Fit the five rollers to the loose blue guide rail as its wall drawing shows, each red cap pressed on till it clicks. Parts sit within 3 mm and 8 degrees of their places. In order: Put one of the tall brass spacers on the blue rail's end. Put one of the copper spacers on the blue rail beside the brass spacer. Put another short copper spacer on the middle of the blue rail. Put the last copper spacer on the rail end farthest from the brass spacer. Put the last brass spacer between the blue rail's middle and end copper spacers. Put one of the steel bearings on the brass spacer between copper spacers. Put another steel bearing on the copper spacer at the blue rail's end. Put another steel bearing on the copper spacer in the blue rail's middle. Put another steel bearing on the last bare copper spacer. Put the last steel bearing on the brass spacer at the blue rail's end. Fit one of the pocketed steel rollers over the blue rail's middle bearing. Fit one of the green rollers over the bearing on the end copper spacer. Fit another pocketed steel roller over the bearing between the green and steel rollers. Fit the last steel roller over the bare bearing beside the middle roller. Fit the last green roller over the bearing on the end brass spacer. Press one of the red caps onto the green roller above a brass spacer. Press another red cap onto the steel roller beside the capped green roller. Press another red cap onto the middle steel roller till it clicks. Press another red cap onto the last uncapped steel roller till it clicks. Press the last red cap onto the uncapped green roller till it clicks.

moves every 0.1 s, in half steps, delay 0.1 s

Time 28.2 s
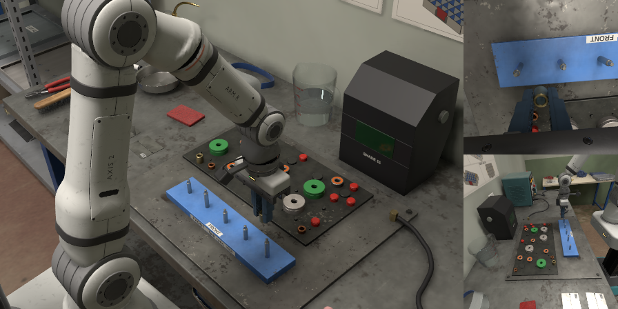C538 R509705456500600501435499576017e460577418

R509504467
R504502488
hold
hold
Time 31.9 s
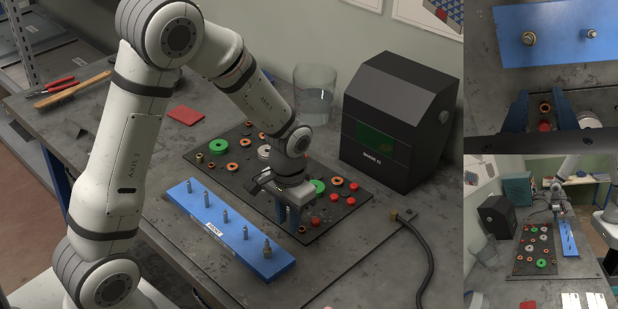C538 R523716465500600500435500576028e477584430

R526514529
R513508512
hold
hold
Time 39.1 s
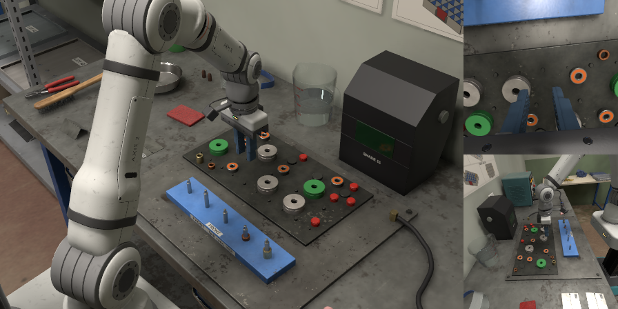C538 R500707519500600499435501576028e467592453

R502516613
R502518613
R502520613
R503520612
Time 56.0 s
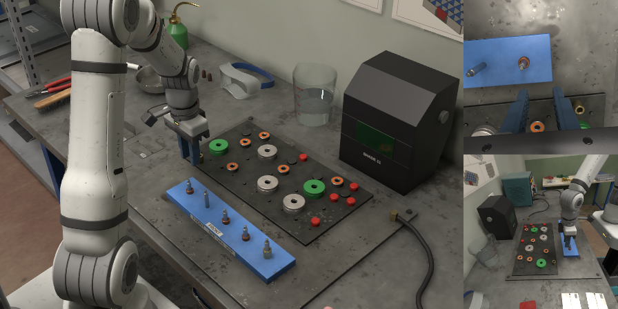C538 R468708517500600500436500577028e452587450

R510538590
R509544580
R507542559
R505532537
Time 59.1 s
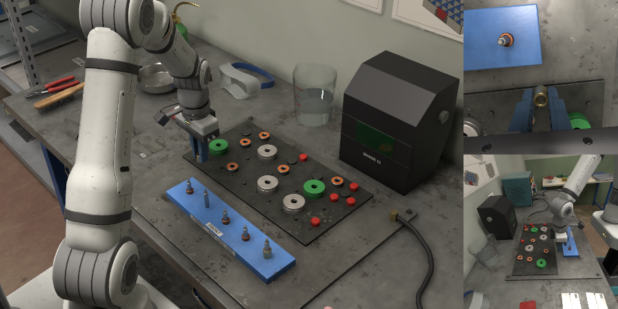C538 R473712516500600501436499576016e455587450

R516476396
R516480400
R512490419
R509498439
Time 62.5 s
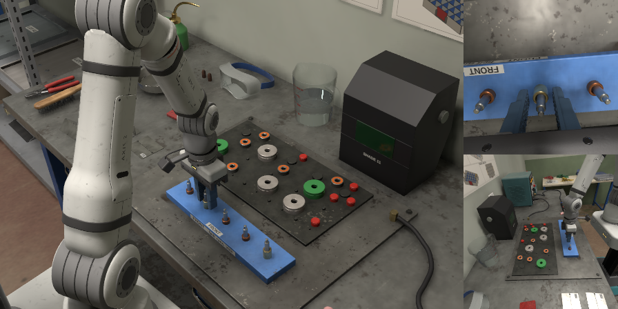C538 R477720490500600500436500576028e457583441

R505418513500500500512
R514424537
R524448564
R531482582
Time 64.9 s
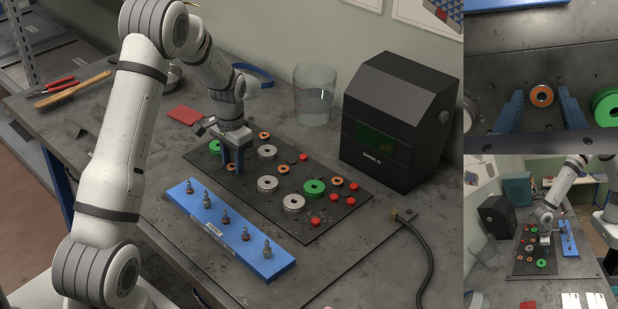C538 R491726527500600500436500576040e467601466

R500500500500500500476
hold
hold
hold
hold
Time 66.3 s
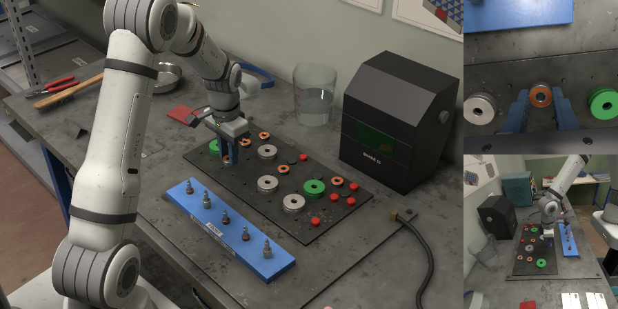C538 R488714518500600500436500576027e462590453

R467472412
R467478412
R467482412
R472490425
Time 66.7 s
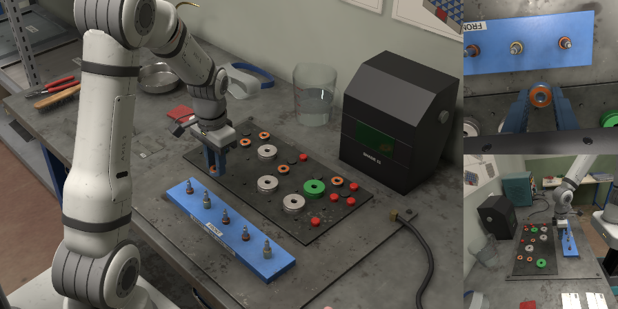C538 R481709500500600500436500576027e456582439

R479498444
R489502470
R496502489
hold
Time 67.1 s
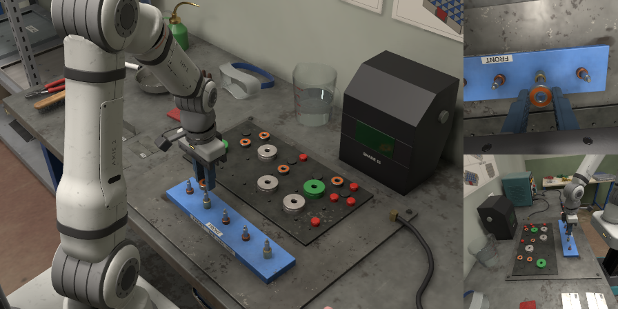C538 R477708490500600500436500576027e454579433

hold
R501508502
R501516502
R500522500
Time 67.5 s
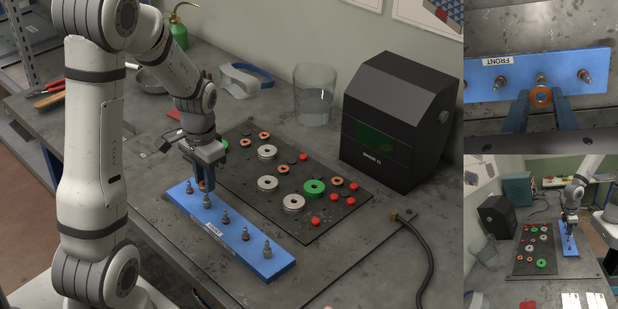C538 R477710490500600500436500576027e454580435

R500524500
R500528500
R500532500
R499530498
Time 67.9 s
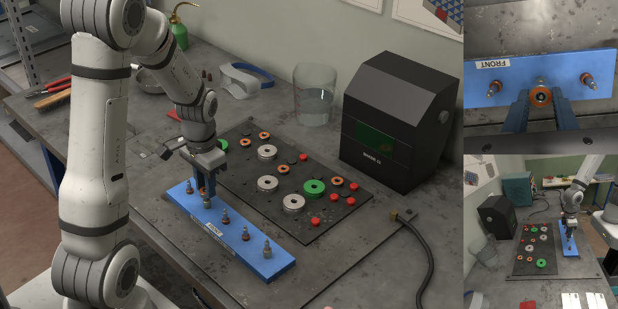C538 R477715490500600500436500576027e456582439

R499520498
hold
R499504498
hold
hold
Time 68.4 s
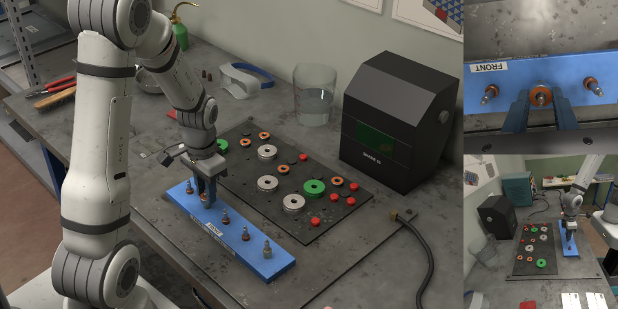C538 R477718490500600500436500576027e457583441

R500500500
hold
hold
hold
R500500500500500500513
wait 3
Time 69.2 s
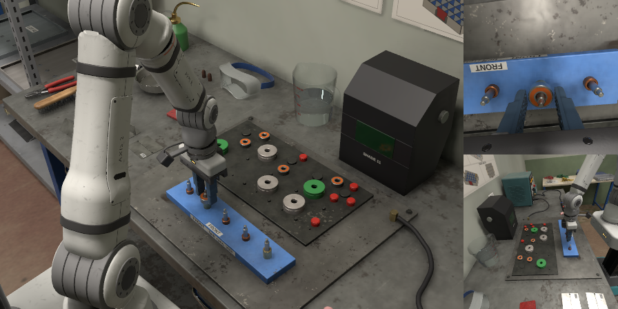C538 R477718490500600500436500576040e457583441

R500492500
R500476500
R503460507
R510452526
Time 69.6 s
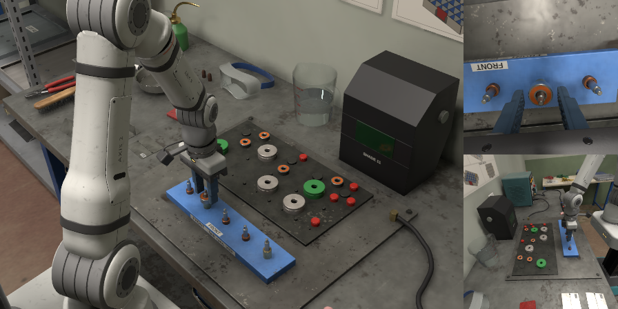C538 R477715490500600500436500576040e456581438

R520462554
R530482581
R534502596
R536512602
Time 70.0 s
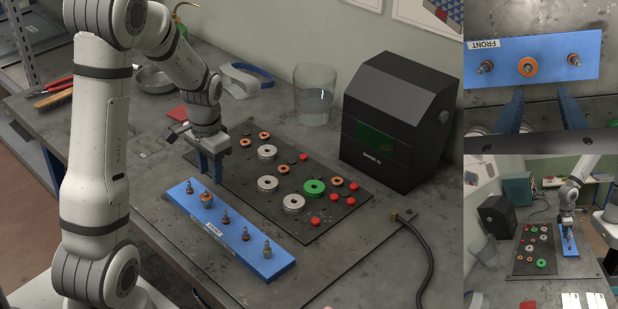C538 R481709500500600500436500576040e457583441

R536514602
R535514600
R535514600
R535516600
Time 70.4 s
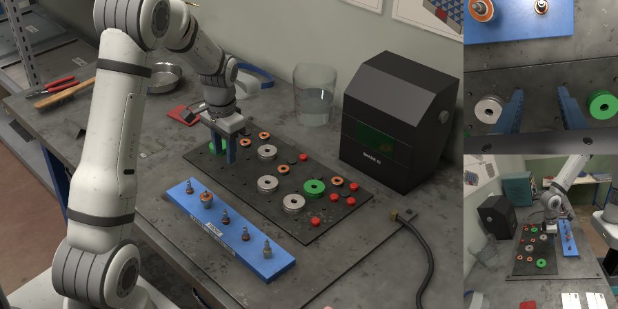C538 R489711523500600499436500576040e464594459

R537518599
R536520597
R532522591
R524522570
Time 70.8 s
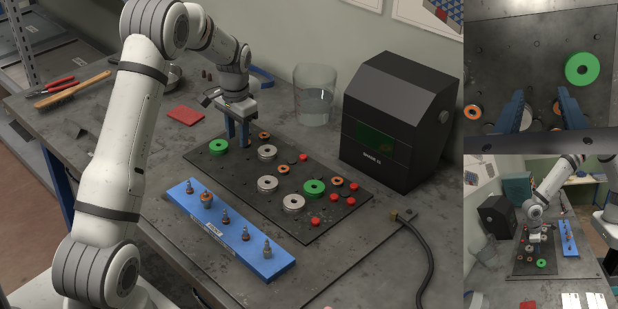C538 R495715541500600499436500576040e468604469

R515516546
R508508521
hold
hold
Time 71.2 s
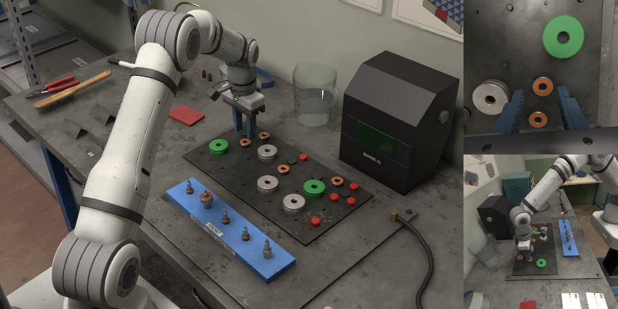C538 R499718551500600499436500576040e470613477

hold
hold
R501520502
R501540502
R501544502
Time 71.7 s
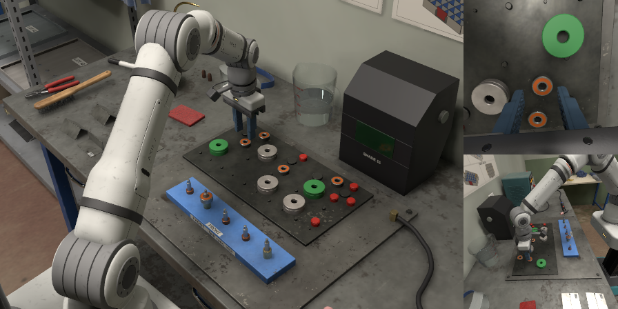C538 R499721552500600500436500576040e471615478

R500532500
R500516500
hold
R500502500
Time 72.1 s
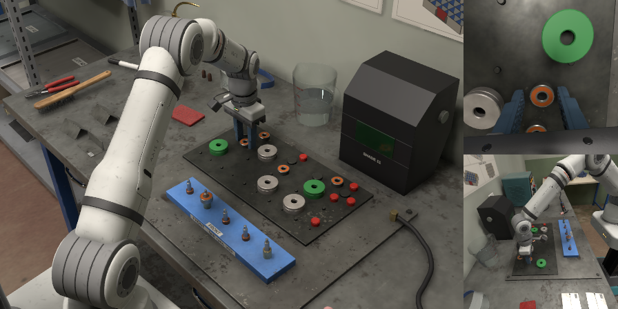C538 R499726552500600500436500576040e471617479

R499500498500500500476
hold
hold
R500500500
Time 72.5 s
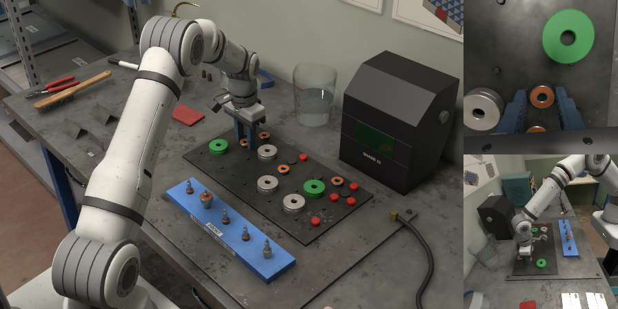C538 R499727552500600500436500576030e471617479

hold
hold
R500498500
R500480500
R496460495
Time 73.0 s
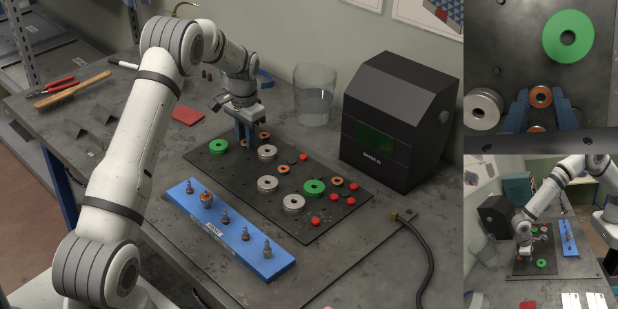C538 R499726552500600500436500576027e471616479

R478450470
R459454441
R445462420
R442468413500500500500
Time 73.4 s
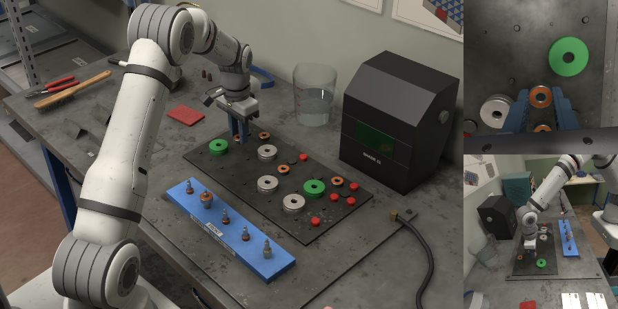C538 R494717544500600500436500576027e468608473

R438474410
R438474410
R438476410
R438478410
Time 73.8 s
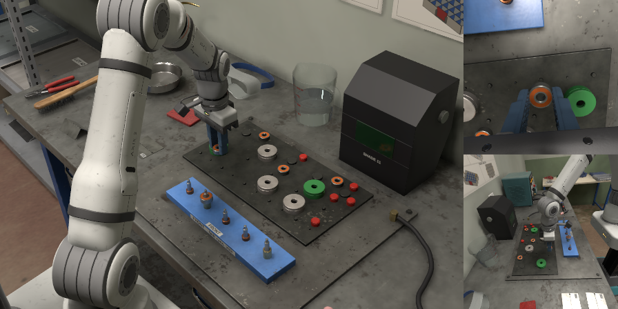C538 R482712526500600501436500576027e460594460

R438482410
R442484413
R452492428
R465498447
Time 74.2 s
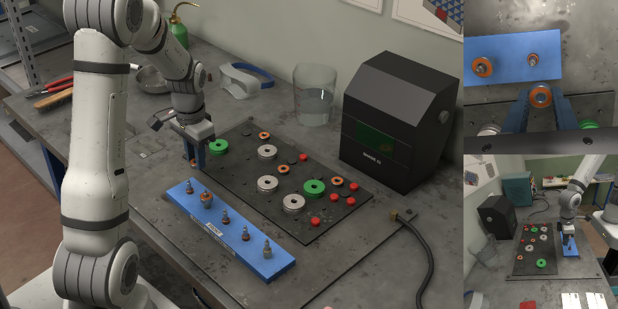C538 R468708506500600501436500576027e452583444

R481502473
hold
hold
hold
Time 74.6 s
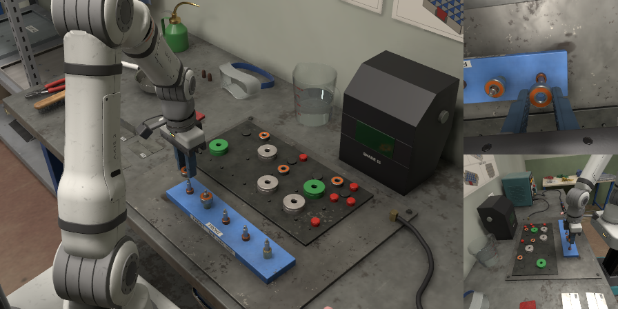C538 R466709503500600500436500576027e451582441

R500516500
R501534502
R501540502
R501532502
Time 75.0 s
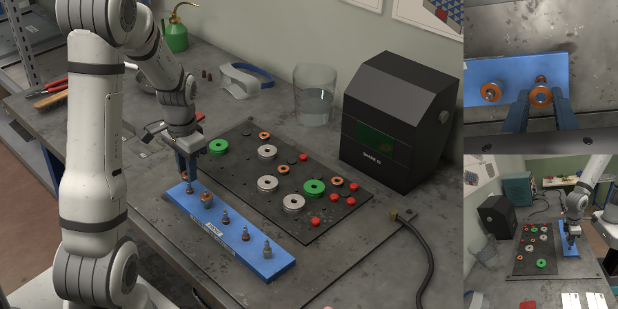C538 R466714503500600500436500577027e452584445

R500530500
R500534500
R500530500
R500520500
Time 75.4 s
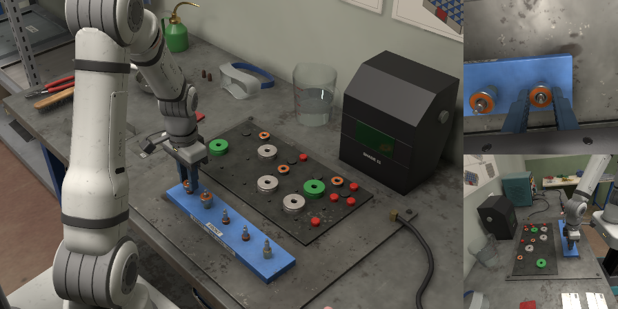C538 R466721503500600500436500577027e453587450

hold
hold
R501500502
hold
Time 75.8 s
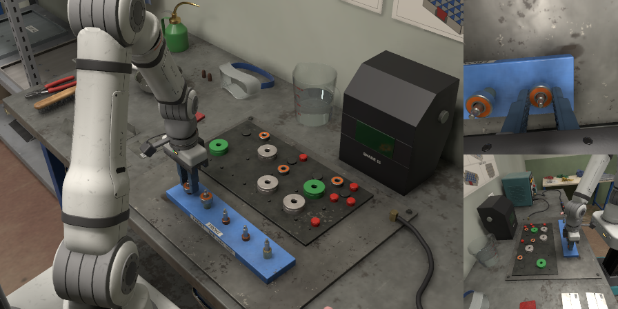C538 R466721503500600500436500576027e453587451

hold
hold
R500500500
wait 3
R500500500500500500513
hold
hold
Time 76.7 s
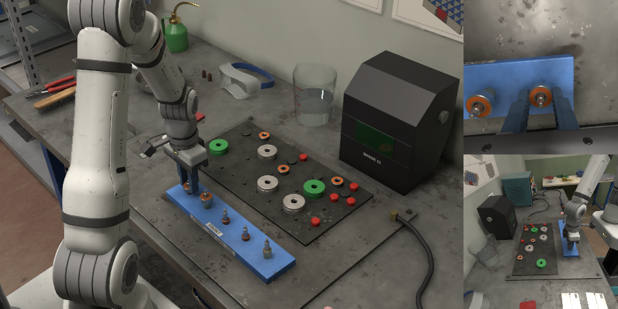C538 R466721503500600500436500577036e453587451

hold
hold
R503490503
R507474508
R522462526
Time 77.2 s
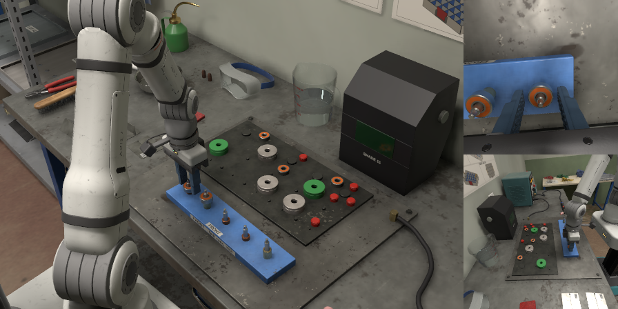C538 R467720504500600500436500576040e453586449

R542458550
R558466570
R567478582
R569490583
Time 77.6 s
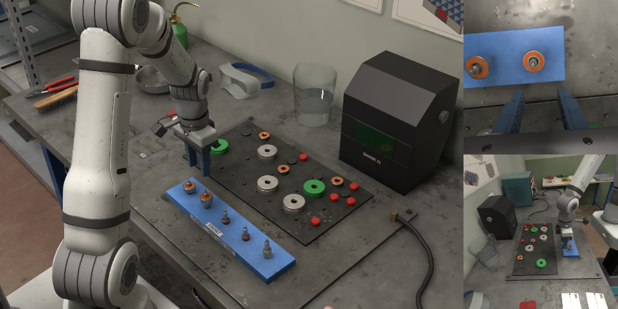C538 R475712515500600500436500577040e457589453

R570496585
R570502585
R570506585
R569510583
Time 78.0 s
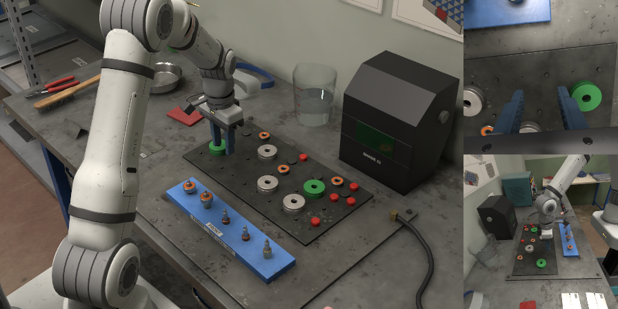C538 R488712530500600500436500577040e463595461

R569512583
R568516584
R567518582
R558520570
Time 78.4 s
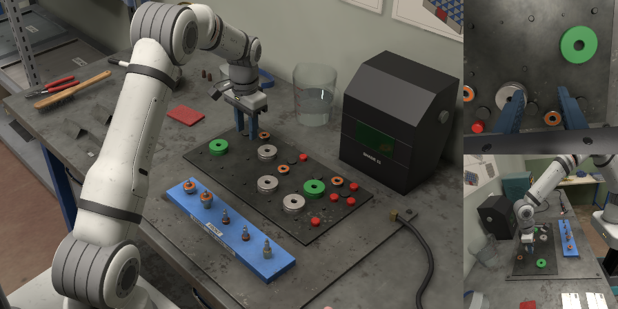C538 R502714547500600500436500576040e471609473

R544520554
R525514531
R511506513
R503500501
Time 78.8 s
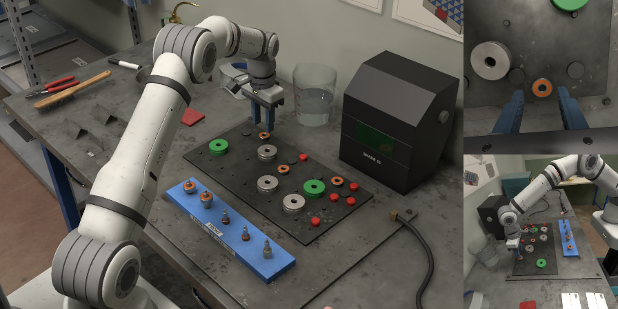C538 R512718559500600500436500576040e477622481

hold
hold
R500520500
R500538500
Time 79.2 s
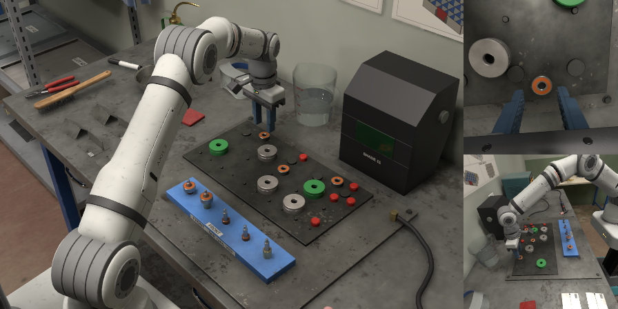C538 R512718559500600500436500576040e477622481

R500542500
R501528502
R500516500
hold
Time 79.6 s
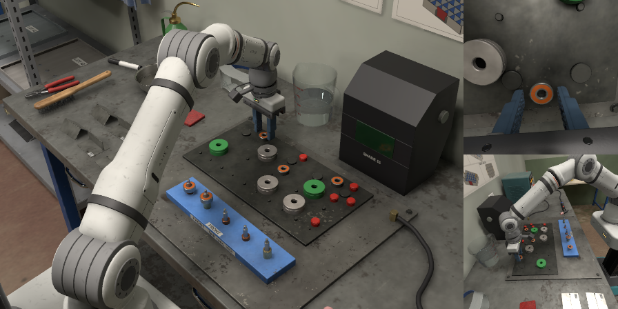C538 R512725559500600500436500576040e478626483

hold
R499500498500500500476
hold
hold
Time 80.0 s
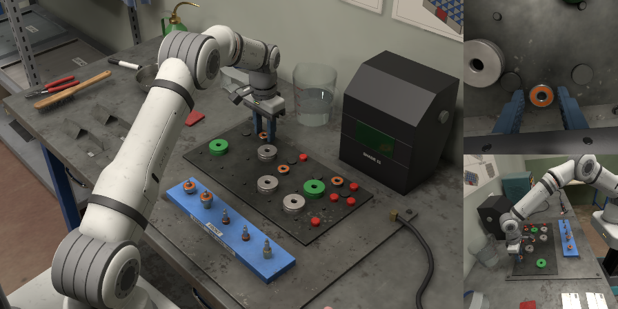C538 R512726559500600500436500576034e478626483

R500498500
R500494500
R500478500
R498458494
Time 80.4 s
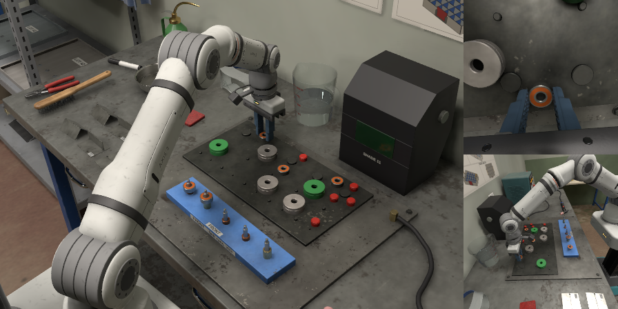C538 R512726559500600500436500576028e478625482

R489448464
R478452429
R472460402
R469470394
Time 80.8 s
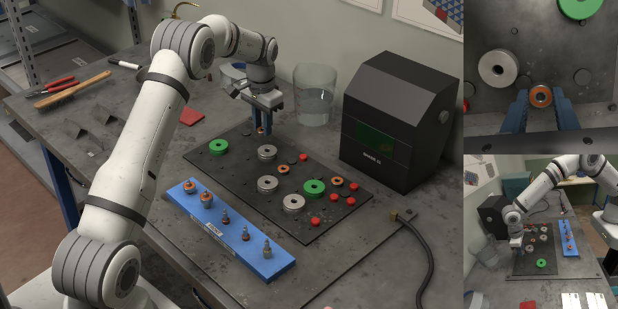C538 R509716550500600501436500576028e474611473

R468478390
R468480390
R467482389
R467484389
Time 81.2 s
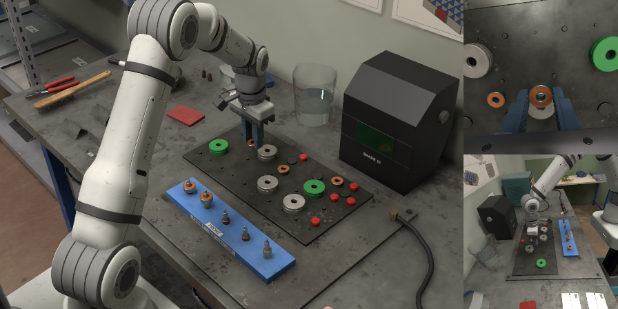C538 R503712527500600501436500576028e469595458

R467486389
R468486390
R469488390
R469490390
